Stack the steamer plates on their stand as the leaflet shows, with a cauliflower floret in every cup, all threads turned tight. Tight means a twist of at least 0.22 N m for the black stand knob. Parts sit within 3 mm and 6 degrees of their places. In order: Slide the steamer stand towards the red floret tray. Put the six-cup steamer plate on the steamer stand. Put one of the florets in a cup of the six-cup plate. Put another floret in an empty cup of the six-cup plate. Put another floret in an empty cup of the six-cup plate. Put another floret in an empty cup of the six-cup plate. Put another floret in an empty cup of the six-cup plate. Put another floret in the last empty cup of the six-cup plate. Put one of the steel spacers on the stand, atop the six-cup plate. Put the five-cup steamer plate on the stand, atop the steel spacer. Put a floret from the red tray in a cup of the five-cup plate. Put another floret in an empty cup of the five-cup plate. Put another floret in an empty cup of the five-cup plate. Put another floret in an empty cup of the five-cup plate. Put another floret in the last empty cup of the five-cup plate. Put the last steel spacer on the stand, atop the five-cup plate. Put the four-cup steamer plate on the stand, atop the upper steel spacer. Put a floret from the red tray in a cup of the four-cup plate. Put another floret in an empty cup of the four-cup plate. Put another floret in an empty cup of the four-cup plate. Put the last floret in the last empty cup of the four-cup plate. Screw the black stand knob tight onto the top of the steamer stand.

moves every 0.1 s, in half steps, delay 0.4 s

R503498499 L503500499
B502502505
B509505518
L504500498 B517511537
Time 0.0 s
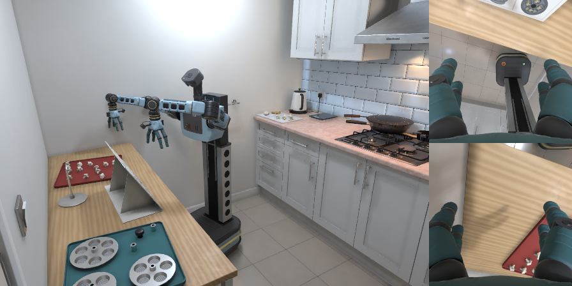C519 R313646776500600500570500429111t519434631i519566631m481566631r481434631e373611820 L419628631500600500430500571112t519566631i519434631m481434631r481566631e495586636

B525516553
B530520564
B532522568
B531522567
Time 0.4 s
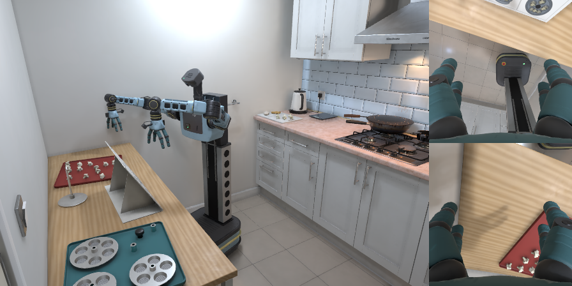C519 R312646769500600499573499431111t519434631i519566631m481566631r481434631e371610816 L423628627500600500428500569112t519566631i519434631m481434631r481566631e497586635

B527519559
B521514546
B513508529
B507504514
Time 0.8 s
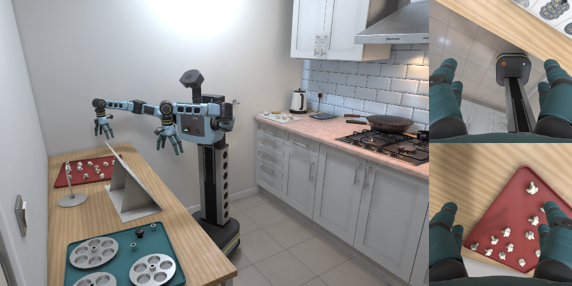C519 R309646722501600500584500445111t519434631i519566631m481566631r481434631e359610783 L443629602500600501416500555112t519566631i519434631m481434631r481566631e513587626

B508502515
B516504529
B526506548
B533509561
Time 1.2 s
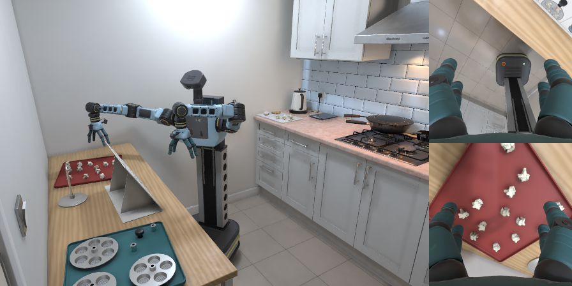C519 R312645693500600500589500455111t519434631i519566631m481566631r481434631e354611756 L459629590500600501411500545112t519566631i519434631m481434631r481566631e528586621

B537510568
B537511568
B533510562
B527508550
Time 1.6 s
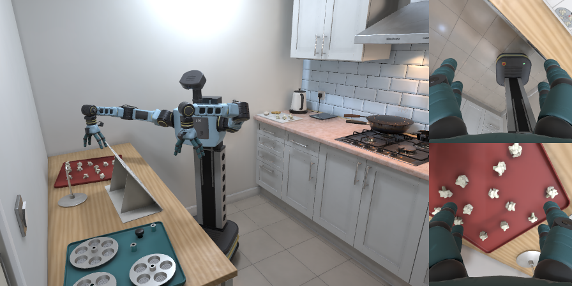C519 R314646671500600500593499464111t519434631i519566631m481566631r481434631e351610739 L470628583500600500407500536112t519566631i519434631m481434631r481566631e534586619

B518505534
B508502516
hold
B501499501
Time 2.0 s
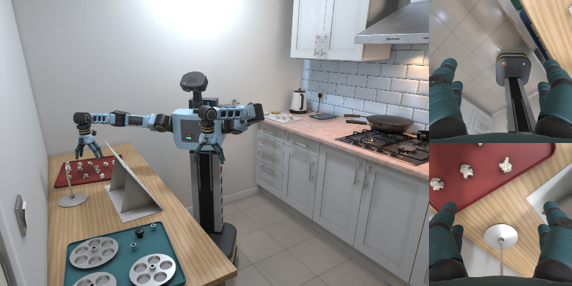C519 R324646625500600501598500482111t519434631i519566631m481566631r481434631e348610700 L494629567500600500402500518112t519566631i519434631m481434631r481566631e551586616

B502499504
B504499507
B505500508
B506500510
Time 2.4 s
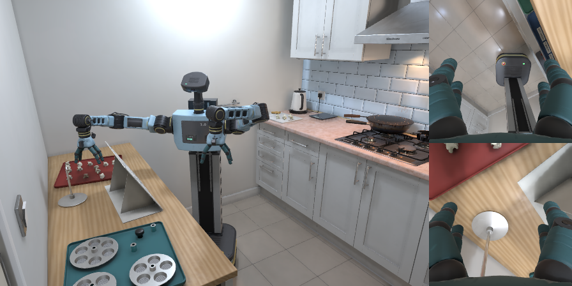C519 R328645616500600500599500486111t519434631i519566631m481566631r481434631e349611687 L500628565500600500401500514112t519566631i519434631m481434631r481566631e557586616

B507500512
B507499513
B508499514
B509499516
